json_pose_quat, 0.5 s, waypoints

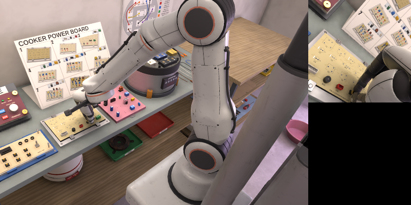R 544 83 32, -3 -19 -98, 99 -10 -1, 0, tips 21 55 177, 23 77 178, 9 63 94, -14 59 84, -31 58 76. Base. Camera -111 488 780, 49 -60 -64, -69 -71 15
{"arm": {"position": [0.544, 0.083, 0.032], "rotation": [0.060, 0.738, 0.668, -0.074], "gripper": 0.000, "thumb": [0.021, 0.055, 0.177], "index": [0.023, 0.077, 0.178], "middle": [0.009, 0.063, 0.094], "ring": [-0.014, 0.059, 0.084], "little": [-0.031, 0.058, 0.076]}, "base": [0.000, 0.000, 0.000]}

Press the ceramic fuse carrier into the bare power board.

{"arm": {"position": [0.544, 0.084, 0.031], "thumb": [0.021, 0.054, 0.177], "index": [0.023, 0.078, 0.178], "ring": [-0.015, 0.059, 0.084], "little": [-0.030, 0.058, 0.076]}}
